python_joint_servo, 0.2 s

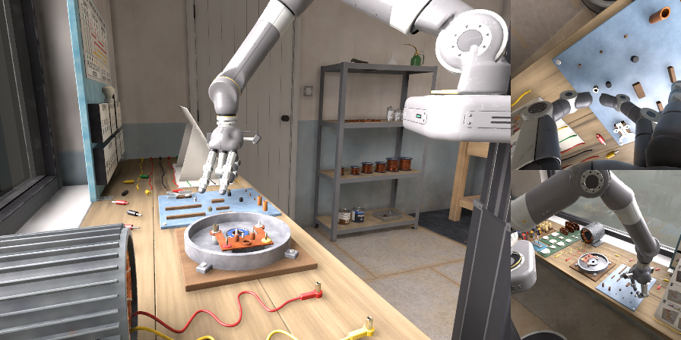R joints 22 53 16 94 -33 43 -92, 635 -98 35, -1 0 -100, 5 100 0, 10, tips 0 -18 158, 30 125 157, 0 16 160, -30 123 158. Torso joints 902. Base. Camera 339 792 286, 23 -95 -22, -97 -23 0
arm.servo_j([0.378, 0.917, 0.287, 1.636, -0.584, 0.756, -1.606])
arm.gripper.move(0.010)
arm.move_thumb(0.000, -0.018, 0.158)
arm.move_index(0.030, 0.125, 0.157)
arm.move_middle(0.000, 0.016, 0.160)
arm.move_ring(-0.030, 0.123, 0.158)
torso.move(0.902)
base.move(0.000, 0.000, 0.000)

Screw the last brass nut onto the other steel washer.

arm.servo_j([0.366, 0.938, 0.270, 1.631, -0.571, 0.733, -1.552])
arm.move_ring(-0.030, 0.125, 0.157)
